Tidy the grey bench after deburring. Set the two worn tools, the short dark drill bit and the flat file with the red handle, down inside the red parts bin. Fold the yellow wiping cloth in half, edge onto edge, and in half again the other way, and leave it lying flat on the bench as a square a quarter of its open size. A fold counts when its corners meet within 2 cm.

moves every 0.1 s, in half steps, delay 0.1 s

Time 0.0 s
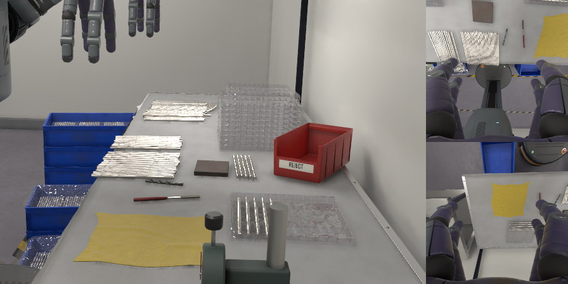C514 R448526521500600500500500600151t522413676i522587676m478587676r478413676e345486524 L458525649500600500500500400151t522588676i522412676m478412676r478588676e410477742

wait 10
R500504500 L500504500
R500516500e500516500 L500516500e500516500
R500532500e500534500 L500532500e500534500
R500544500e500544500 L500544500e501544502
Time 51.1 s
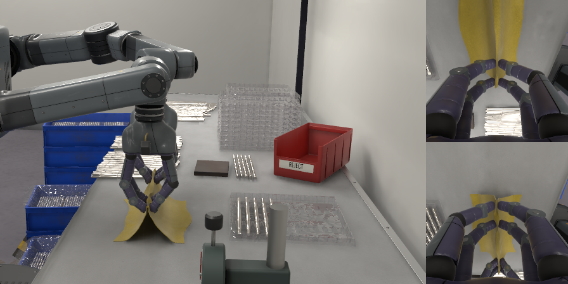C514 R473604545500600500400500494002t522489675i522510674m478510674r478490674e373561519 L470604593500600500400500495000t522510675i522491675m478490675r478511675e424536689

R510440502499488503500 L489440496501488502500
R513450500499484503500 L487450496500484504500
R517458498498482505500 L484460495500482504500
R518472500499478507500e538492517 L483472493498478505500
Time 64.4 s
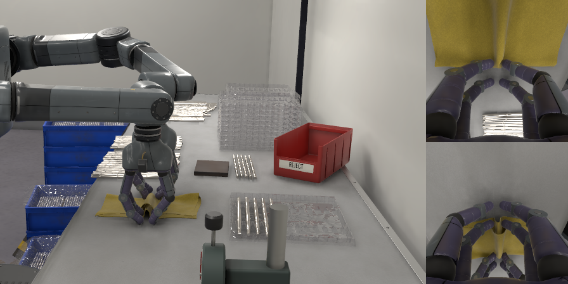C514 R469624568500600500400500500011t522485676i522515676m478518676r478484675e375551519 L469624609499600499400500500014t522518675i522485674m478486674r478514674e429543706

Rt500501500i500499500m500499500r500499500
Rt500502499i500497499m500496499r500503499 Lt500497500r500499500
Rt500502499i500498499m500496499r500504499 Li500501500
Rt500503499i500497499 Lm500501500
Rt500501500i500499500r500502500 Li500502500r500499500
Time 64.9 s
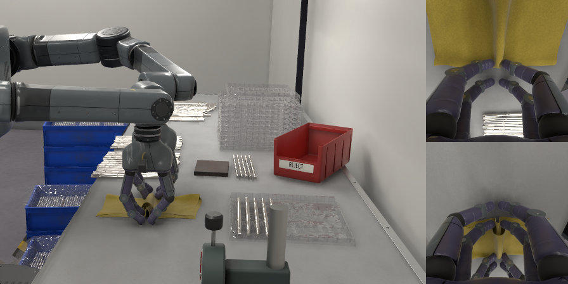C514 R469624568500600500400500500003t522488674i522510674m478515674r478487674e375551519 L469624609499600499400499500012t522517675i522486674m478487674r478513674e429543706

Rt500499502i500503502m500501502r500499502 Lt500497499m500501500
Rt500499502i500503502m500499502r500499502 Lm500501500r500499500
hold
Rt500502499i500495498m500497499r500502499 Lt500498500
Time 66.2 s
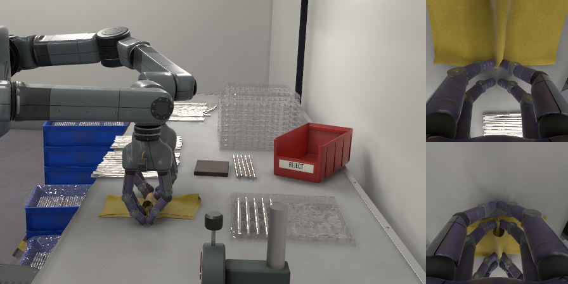C514 R469623568500600500400500500000t522491677i522507677m478510677r478491676e375550519 L469624609500600499400500500007t522515675i522488674m478489674r478511674e429543706

Rt500506497i500492496m500493497r500506497 Lt500497499m500501500r500499500
Rt500509496i500488495m500489496r500510496 Lt500497499m500501500r500499500
Li500502499r500499500
Rm500489496r500510496 Lm500501500
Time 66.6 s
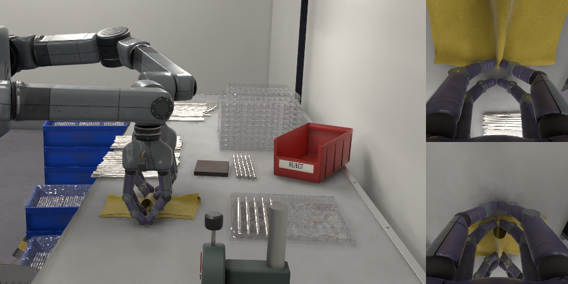C514 R469623568500600500400500500000t522493677i522507678m478511677r478491677e375550519 L469624609500600499400500500004t522513675i522489674m478490674r478510674e429543706

Lr500499500
hold
Lm500501500
R502502499500500500500 L502502499500500500500t500498500
hold
Li500502500r500499500
R500502500
L501502502t500498500m500502500r500498500
hold
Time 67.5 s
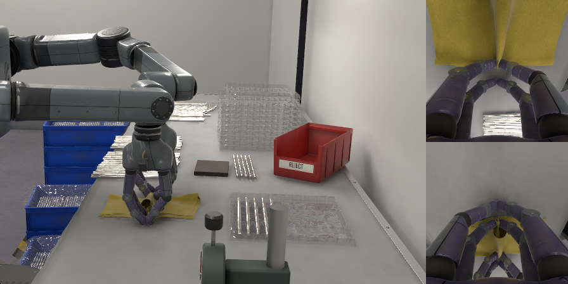C514 R469623568500600500400500500000t522493677i522507678m478510677r478491677e375551519 L469624609500600499400500500002t522511675i522490674m478491674r478509674e429543706

Li500503499m500502499
Lt500497499m500502499r500498499
hold
R500504500 L503502501
L504500503502500499500
R499500498 L502494504
R499494498 L501488502
R500486500 L500484500
R498478501 L500480500m500502499
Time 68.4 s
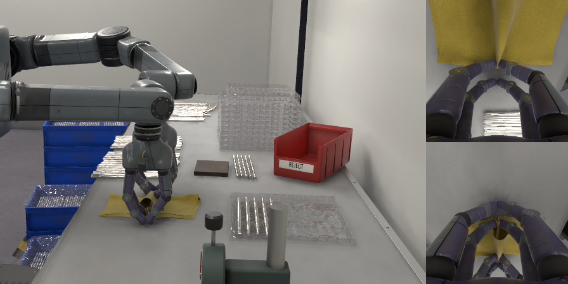C514 R469623568500600500400500500000t522493677i522507678m478510677r478491677e375550519 L469623609500600500400500500001t522510675i522490674m478492674r478508674e429543707

R498474501 L500474500
R500474500 L500474500
R500484500 L500484500
hold
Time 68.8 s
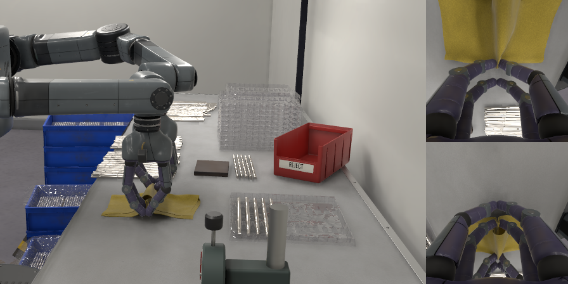C514 R469618568500600500400500500000t522493677i522507678m478510677r478491677e375550519 L469618609500600500400500500001t522510675i522490674m478492674r478508674e429540707

hold
hold
hold
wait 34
R513472500498500496500 L512472501502498495500
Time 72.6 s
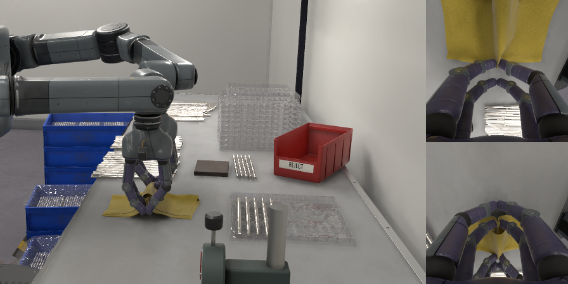C514 R469617568500600500400500500000t522493677i522507678m478510677r478491677e375550519 L469617609500600500400500500001t522510675i522490674m478492674r478508674e429540707

R525444501500500491500 L525444501502498490500
R528432502501500488500 L528432502499500489500
R527436500499500489500 L527436500499502489500
R530440501498500487500 L530440501500500487500
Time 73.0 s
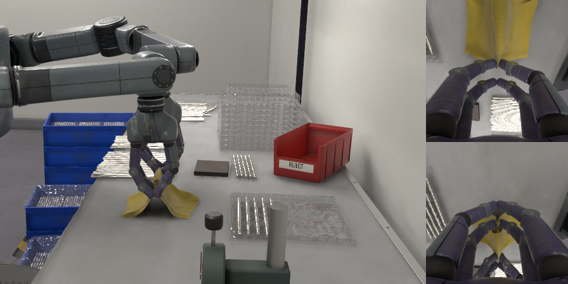C514 R474606568507600500400507500000t522493677i522507678m478510677r478491677e376548520 L474606609507600500400507500001t522510675i522490674m478492674r478508674e428535706

R529448499500500487500 L530446501502500486500
R529456499500500482500 L529456499500500482500
R529466499500500478500 L527466500500500478500
R522480500500500473500 L523482502501500475500
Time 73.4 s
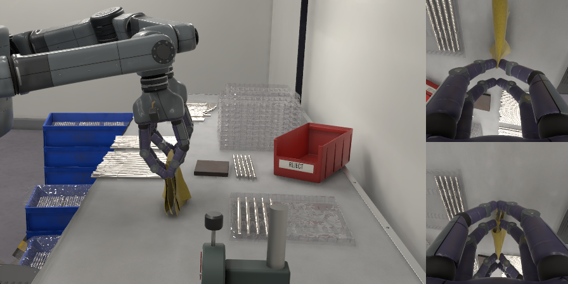C514 R481595568519598500402519500000t522493677i522507678m478510677r478491677e376546520 L481595609519598500402519500001t522510675i522490674m478492674r478508674e426529706

R515494499499500471500 L515492499499500471500
R500508500500500469500 L500506500500500469500
R487516500500500469500 L485514501499500467500
R469522500501500470500 L469522500500500469500
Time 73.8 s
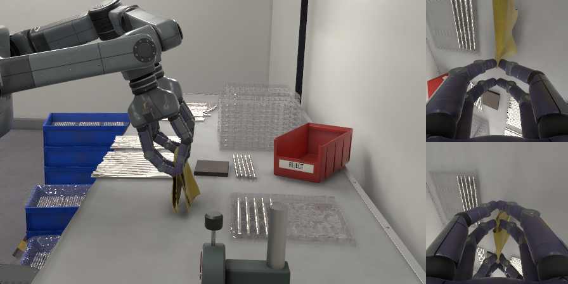C514 R484594568540592500408540500000t522493677i522507678m478510677r478491677e368548517 L484594609540591501409540500001t522510675i522490674m478492674r478508674e425523708

R458528501502500472500 L458528501500500473500e487466505
R449534501500500478500 L451534500501500479500e487472496
R446536500500500482500 L446536500501500484500e488480490
R447538502500500487500 L449538501501500488500
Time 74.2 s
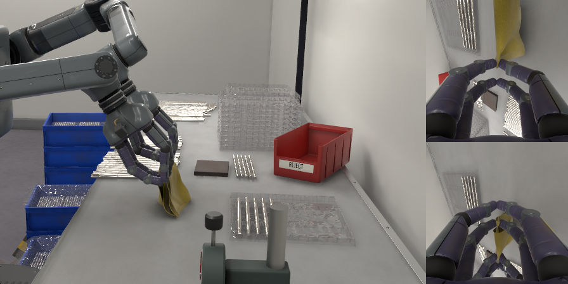C514 R475600568557582500418557500000t522493677i522507678m478510677r478491677e350552513 L475601609557582500418557500001t522510675i522490675m478492674r478508674e422516709

R449538501500500491500 L449538501500500491500
R451538500501500493500e434516506 L449538501499500494500
R451540500502500495500e435514508 L451538500500500496500
R453538499500500496500e437512509 L453538501502500495500
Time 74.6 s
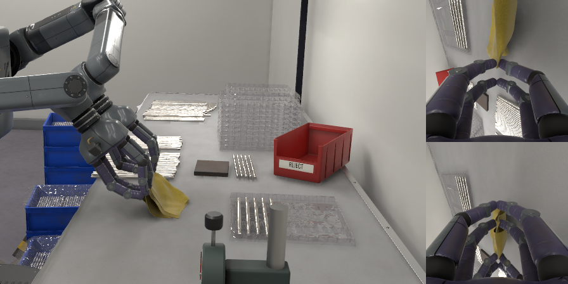C514 R464609568563577500423563500000t522493677i522507678m478510677r478491678e333556514 L464609609563578500422563500001t522510675i522490675m478492674r478508674e420514707

R453536499500500496500e439508513 L453538501502500495500
R453536501500500496500e440506514 L453536501500500496500
R456532502e445506514 L455532500
R460528500499500498500 L460528500501500497500
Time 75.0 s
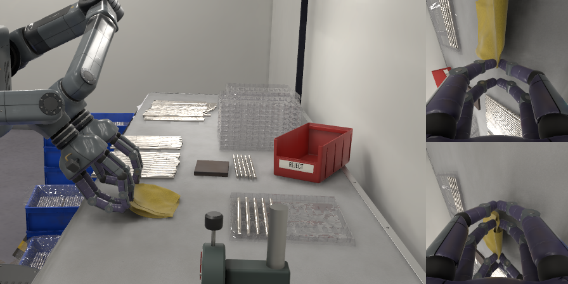C514 R453618568566575500425566500000t522493677i522507678m478510677r478491678e316558517 L453618609566575500425566500001t522510675i522490675m478492674r478508674e420515700

R466522499 L464522500
R480512501 L480512501
R494504501
hold
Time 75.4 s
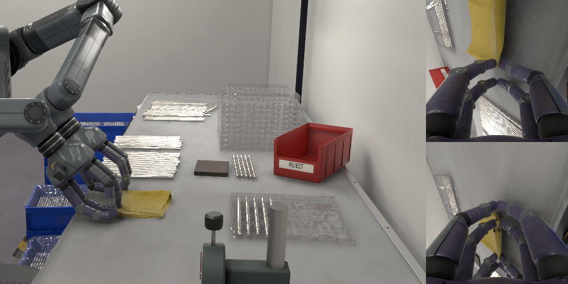C514 R448621568567574499426567500000t522493677i522507678m478510677r478491678e311558519 L448621609567574500426567500001t522510675i522490675m478492674r478508674e419515697

hold
R500498500502500499500
L498498501
R496498502t500505497i500493496m500493497r500507496 L496496502t500499500i500502500m500501500r500499500
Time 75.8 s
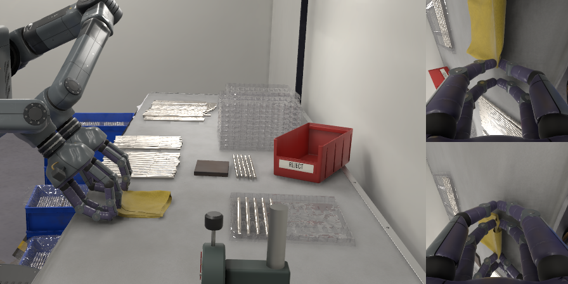C514 R448621568567574500426567500000t522493677i522507678m478510677r478491678e310558519 L448621609567575500425567500001t522510675i522490675m478492674r478508674e419515697

R494496501t500501498i500498498m500497498r500503498 L494496501t500503501i500497501m500496501r500504501
R491496500t500492499i500507499m500505499r500495499 L493496499t500505501i500495501m500494502r500507502
R491496500t500497499i500503499m500501499r500500499 L491494500t500507501i500492501m500492502r500508502
R491494500t500492500i500509500m500509500r500492499 L489494501r500506501
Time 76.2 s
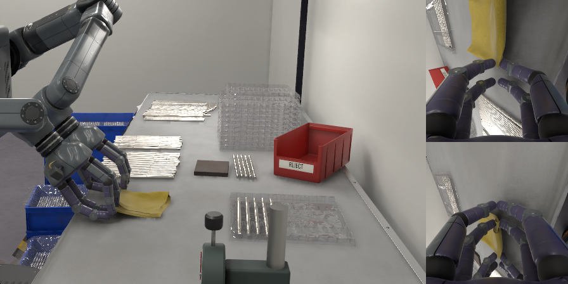C514 R446620568567574500426567500004t522488676i522511676m478512676r478488676e308558520 L446620609567575501425567500011t522515676i522485676m478486676r478514676e419514697

R489492501t500497500i500504500m500504500r500496500 L488492499t500504500i500495500m500495500r500505500
R487490502t500492500i500508500m500508500r500492500 L488490499t500504500i500496500m500495500r500505500
R487488500t500497500i500504500m500503500r500496500 L487488500t500504500i500496500m500495500r500505500
R487480500500500504500t500493500i500507500m500507500r500493500 L487480500499500503500t500504500i500496500m500495500r500505500
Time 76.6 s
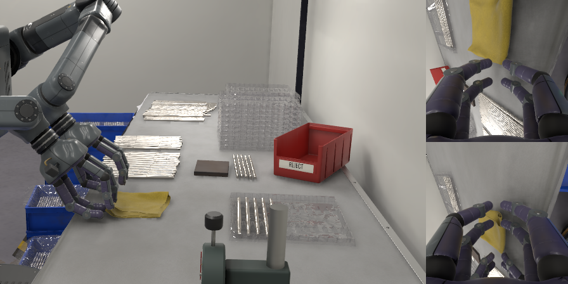C514 R444618568567574500426567500016t522482676i522517676m478518676r478482676e305558521 L444618609567574500426567500021t522520676i522480676m478481676r478520676e418514697

R489470501498500510500t500497500i500504500m500504500r500496500 L489472501500498509500t500504500i500496500m500495500r500504500
R496462500499500516500t500494500i500507500m500506500r500494500 L496462502499500516500t500504500i500495500m500495500r500504500
R504458498502500521500t500497500i500504500e546502479 L504456504500500522500t500504500i500496500m500496500r500504500
R512462489501500524500t500489500i500511500m500511500r500489500e562502476 L515458517500500527500t500511500i500489500m500489500r500512500
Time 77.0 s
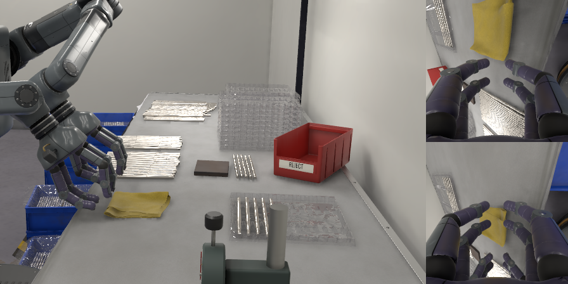C514 R442611568560580500420560500029t522476676i522524676m478524676r478476676e306557521 L442611609560580500420560500031t522525676i522475676m478475676r478525676e419512702

R520468481499500525500t500483500i500517500m500518500r500482500 L522464529500500531500t500518500i500482500m500482500r500519500
R521472478500498527500t500483500i500518500m500518500r500482500 L524466535499500534500t500516500i500483500m500484500
R521474478500500527500 L526468538501500533500
R522472478500500527500 L530468546501500529500r500504500
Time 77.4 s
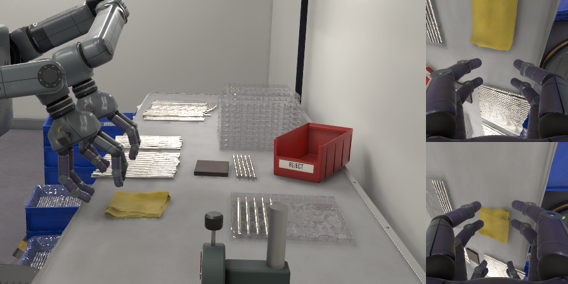C514 R446604563541591500409541500066t522457676i522543677m478543676r478457676e324556515 L446603617537593500407537500068t522544676i522457676m478457676r478543676e423516720

R524472477499500525500 L532468555501498524500m500498500
R530470471498500523500 L537470564500498522500
R539466467498500523500 L536472567501500520500
R543466465498500523500 L537474569500500518500
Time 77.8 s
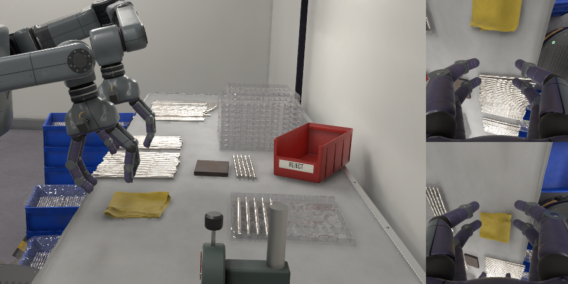C514 R451598557525597500403525500069t522456676i522544676m478545676r478455676e337553513 L453597628522598500402522500070t522545676i522455676m478456676r478544676e423519731

R544466462500500522500 L537474569500500518500
R545466464499500521500 L537472569500500518500
R540470469498500519500 L533476562502498517500
R522484482499500512500 L519486538
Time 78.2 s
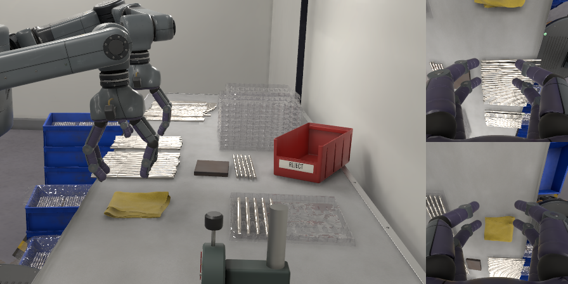C514 R460591550508600501400508500069t522456676i522545676m478545676r478455676e355550514 L460591644508600499400508500070t522545676i522455676m478456676r478544676e421522744

R506496495
hold
hold
L503518471501500502500t500505500i500495500m500495500r500505500
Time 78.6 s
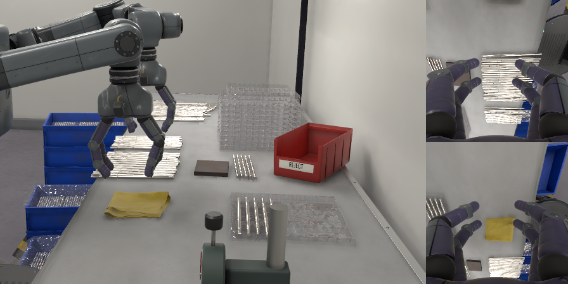C514 R461590548505600501400505500069t522456676i522545676m478545676r478455676e361549515 L461589646506600500400506500070t522545676i522455676m478456676r478544676e421523746

L504538442500500504500t500513500i500487500m500487500r500514500
L503544427t500513500i500487500m500487500e519514432
L504542428499500503500e516512434
L502540434
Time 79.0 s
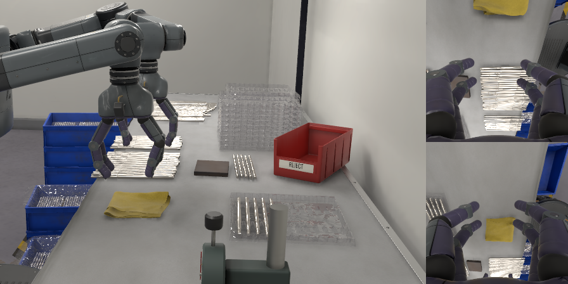C514 R462590548505600500400505500069t522456676i522545676m478545676r478455676e361549515 L462598632502600501400502500096t522558676i522443676m478443676r478557676e425527732

L502540434498500501500
R500500500 L502544434499500503500r500501500
L503544436
L503542447
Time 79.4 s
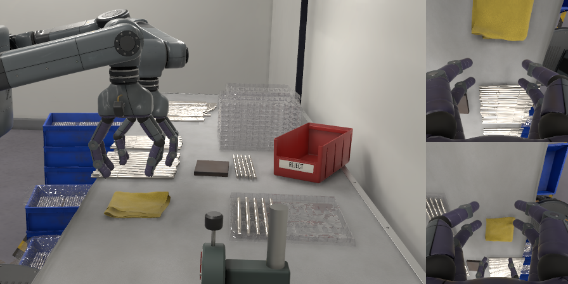C514 R462590548505600500400505500069t522456676i522545676m478545676r478455676e361549515 L463607619500600501400500500098t522559676i522442676m478442676r478558676e428531720

L500538460
L501536466
L501536470
L500530482
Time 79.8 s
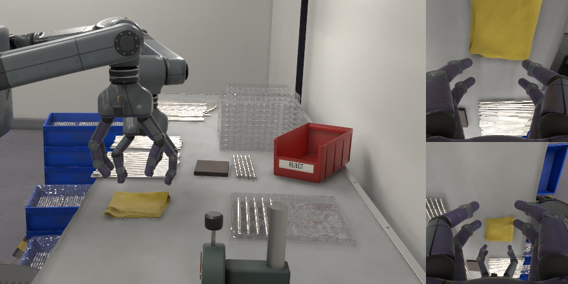C514 R462590548505600500400505500069t522456676i522545676m478545676r478455676e361549515 L463615610500600501400500500098t522559676i522442676m478442676r478558676e428536710

L499522494
L496516502
L495514503
L496512500
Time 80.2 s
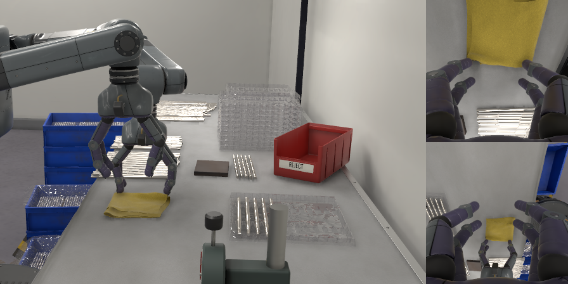C514 R462590548505600500400505500069t522456676i522545676m478545676r478455676e361549515 L463621608501600500400501499098t522559676i522442676m478442676r478558676e429539708

L494510501
L494508501
L494506501
L493506499
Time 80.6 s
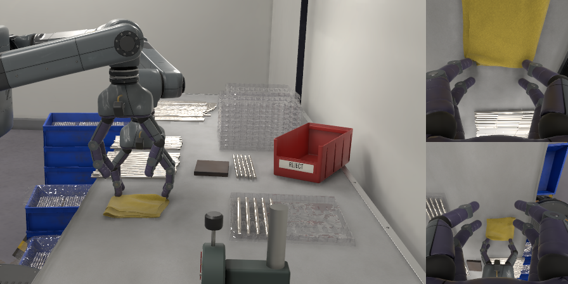C514 R462590548505600500400505500069t522456676i522545676m478545676r478455676e361549515 L462623608501600500400501500098t522558676i522442676m478442676r478558676e429540708

L496506500
L496504500
hold
L498502501
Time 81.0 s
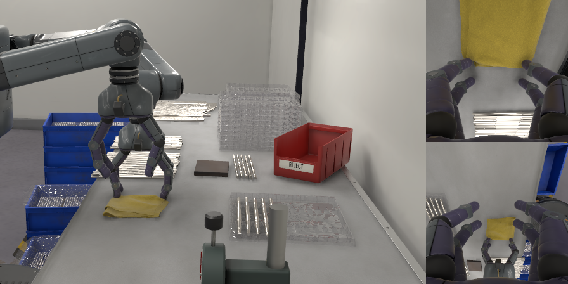C514 R462590548505600500400505500069t522456676i522545676m478545676r478455676e361549515 L461623608501600500400501499097t522558676i522441676m478442676r478558676e429540708

hold
L500502500
hold
L500498500t500502500
L500482500
L498462501
L500448509
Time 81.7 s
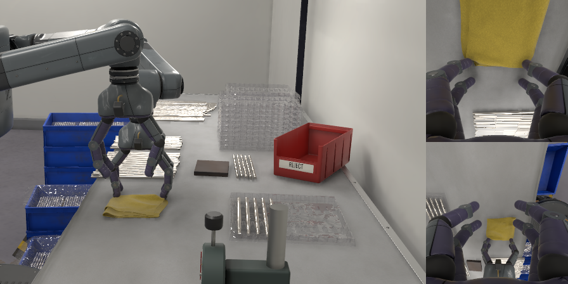C514 R462590548505600500400505500069t522456676i522545676m478545676r478455676e361549515 L461622608500600500400500500098t522559676i522441676m478442676r478558676e429539708

L502446521t500499500
L506448546501500502500
L506448569e495468565
L506448582e491466576
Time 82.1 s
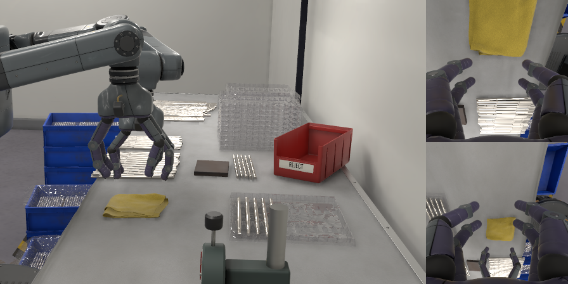C514 R462590548505600500400505500069t522456676i522545676m478545676r478455676e361549515 L461610613501600500400501500098t522559676i522441676m478442676r478558676e428534714

L504448583
L506448582
L507450584
L507450584
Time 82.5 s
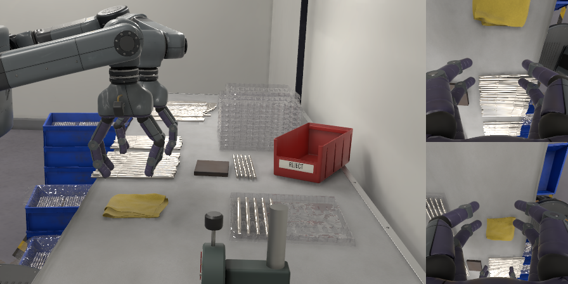C514 R462590548505600500400505500069t522456676i522545676m478545676r478455676e361549515 L462597634501600500400501500098t522559676i522441676m478442676r478558676e425527736

L506454578
L504470547
hold
hold
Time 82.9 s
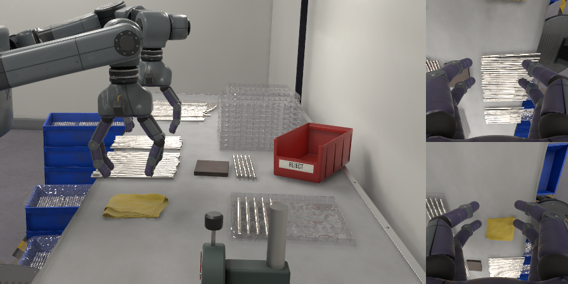C514 R461589548505600500400505500069t522456676i522545676m478545676r478455676e361549515 L463589647500600500400500500098t522559676i522441676m478442676r478558676e422525745

hold
L501500502500500500500
hold
hold
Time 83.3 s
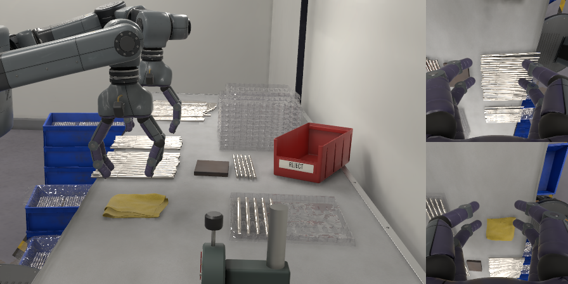C514 R462590548505600500400505500069t522456676i522545676m478545676r478455676e361549515 L463590647500600500400500500098t522559676i522441676m478442676r478558676e422525745

L499500498
hold
hold
hold
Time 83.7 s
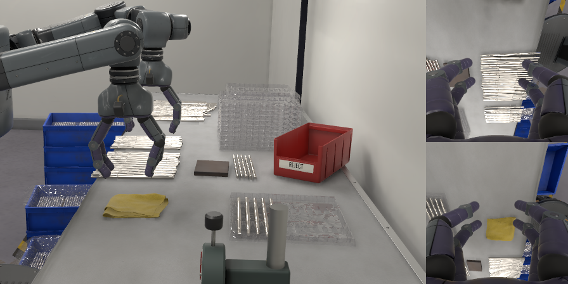C514 R462590548505600500400505500069t522456676i522545676m478545676r478455676e361549515 L463590647500600500400500500098t522559676i522441676m478442676r478558676e422525745

hold
hold
hold
hold
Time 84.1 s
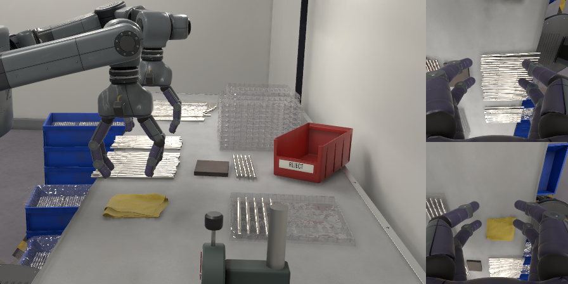C514 R462590548505600500400505500069t522456676i522545676m478545676r478455676e361549515 L463590647500600500400500500098t522559676i522441676m478442676r478558676e422525745

hold
hold
hold
hold
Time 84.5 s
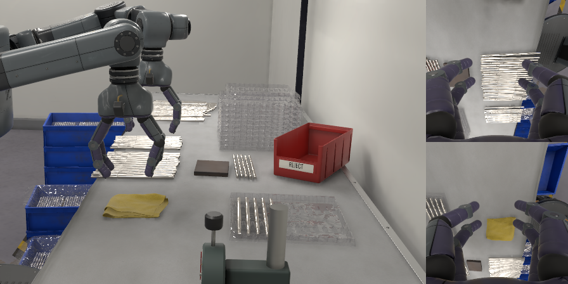C514 R462590548505600500400505500069t522456676i522545676m478545676r478455676e361549515 L463590647500600500400500500098t522559676i522441676m478442676r478558676e422525745

done
